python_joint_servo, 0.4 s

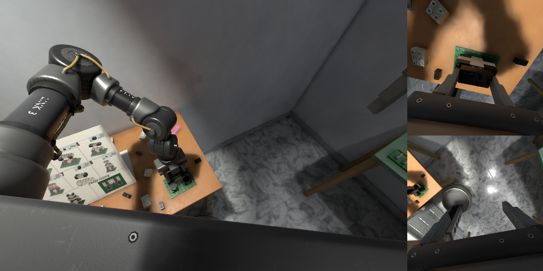R joints 159 47 -128 126 -81 44 147, 371 -351 521, 0 0 -100, 18 -98 0, 110. L joints 85 19 -125 121 -56 -18 43, 348 149 92, -8 -5 -100, 59 -81 0, 62. Torso joints 834. Camera 120 7 737, 55 6 -83, 10 -99 0
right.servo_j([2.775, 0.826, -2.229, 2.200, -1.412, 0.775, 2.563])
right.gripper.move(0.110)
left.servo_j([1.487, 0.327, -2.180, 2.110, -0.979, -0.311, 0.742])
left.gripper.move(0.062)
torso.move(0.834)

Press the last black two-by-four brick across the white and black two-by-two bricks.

right.servo_j([2.773, 0.825, -2.229, 2.201, -1.410, 0.773, 2.565])
left.servo_j([1.474, 0.330, -2.176, 2.109, -0.986, -0.331, 0.740])
left.gripper.move(0.053)
